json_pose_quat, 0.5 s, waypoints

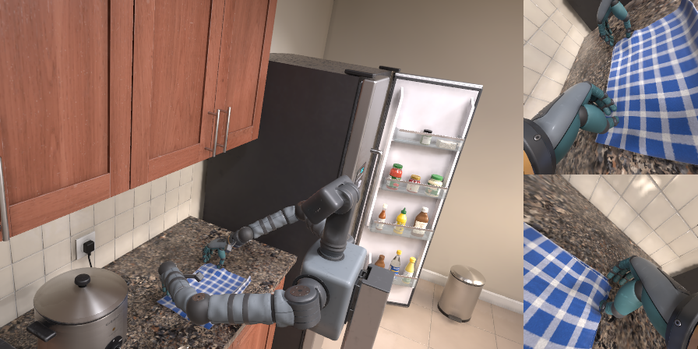R 574 -232 930, 14 0 -99, 99 2 14, 49, tips 14 15 124, 21 78 126, 4 78 125, -13 79 122, -28 80 109. L 566 31 928, 2 -4 -100, -47 88 -5, 8, tips 15 -35 125, 21 -59 125, 4 -58 125, -13 -59 122, -28 -61 109. Camera -118 1004 1886, 37 -86 -35, -89 -43 14
{"right": {"position": [0.574, -0.232, 0.930], "rotation": [0.049, 0.699, 0.712, 0.048], "gripper": 0.049, "thumb": [0.014, 0.015, 0.124], "index": [0.021, 0.078, 0.126], "middle": [0.004, 0.078, 0.125], "ring": [-0.013, 0.079, 0.122], "little": [-0.028, 0.080, 0.109]}, "left": {"position": [0.566, 0.031, 0.928], "rotation": [0.007, -0.242, 0.970, -0.023], "gripper": 0.008, "thumb": [0.015, -0.035, 0.125], "index": [0.021, -0.059, 0.125], "middle": [0.004, -0.058, 0.125], "ring": [-0.013, -0.059, 0.122], "little": [-0.028, -0.061, 0.109]}}

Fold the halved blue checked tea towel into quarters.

{"right": {"position": [0.576, -0.234, 0.933], "rotation": [0.050, 0.699, 0.712, 0.049], "gripper": 0.046, "thumb": [0.016, 0.018, 0.125], "index": [0.021, 0.079, 0.125]}, "left": {"position": [0.566, 0.031, 0.926], "rotation": [0.006, -0.242, 0.970, -0.022], "gripper": 0.011, "thumb": [0.015, -0.033, 0.125], "middle": [0.004, -0.059, 0.126]}}
